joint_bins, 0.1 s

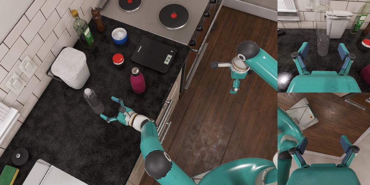R joints -28 33 56 -18 100 140, 500 -82 280, 0 0 -100, 91 -41 0, 96. L joints 14 33 109 32 -62 146, 637 463 135, 74 66 -14, 66 -75 0, 88. Torso joints 543. Camera 120 361 1342, 40 -5 -91, -32 -94 -9

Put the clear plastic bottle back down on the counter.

128 128 128 128 128 128 255 125 125 136 130 122 130 234 128
